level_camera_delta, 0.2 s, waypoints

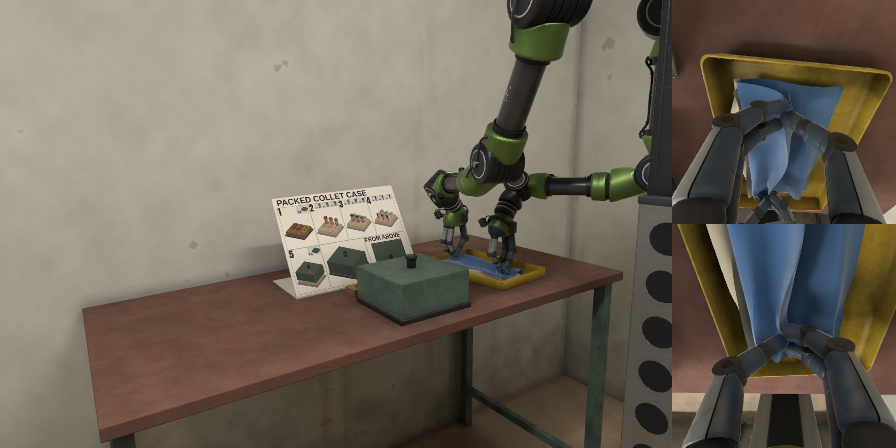R 463 425 1389, -1 100 0, 82 1 57, 0, tips 0 -6 143, 12 7 145, -12 7 145. L 370 424 1549, 0 100 0, 84 0 54, 0, tips 0 7 143, 12 -7 145, -12 -7 145. Base. Camera 474, -1 20 98, 100 4 0

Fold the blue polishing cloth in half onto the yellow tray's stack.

R500485501500500500500t500506497i500495497m500494498 L497485498500500500501t500495498i500504498m500504498 B500500500
